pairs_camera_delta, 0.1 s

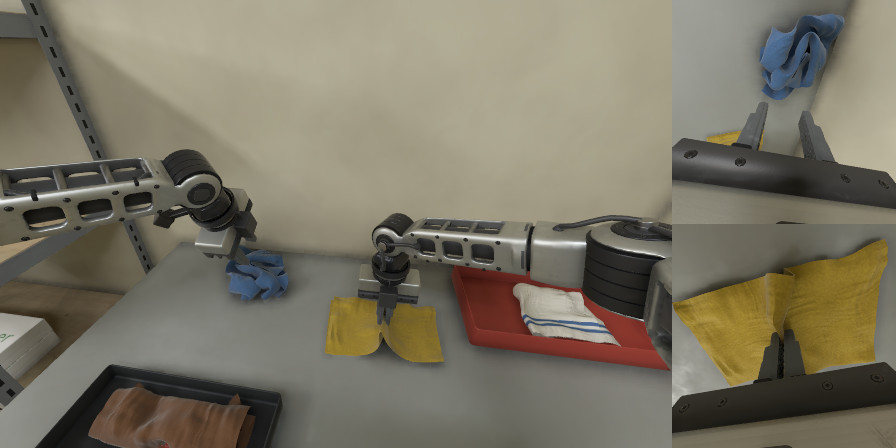R 100 196 599, 0 85 53, 99 8 -13, 4. L -175 47 557, 8 51 86, 14 -86 50, 39. Base. Head -6 32. Camera 513, 0 -85 -52

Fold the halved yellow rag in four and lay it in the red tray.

R: position x=+0 y=-16 z=-9 rotation rx=-0.1 ry=+0.0 rz=+0.0 grip=-1 | L: position x=+0 y=+0 z=+0 | base forward=+0 left=+0 turn_left=+0.0
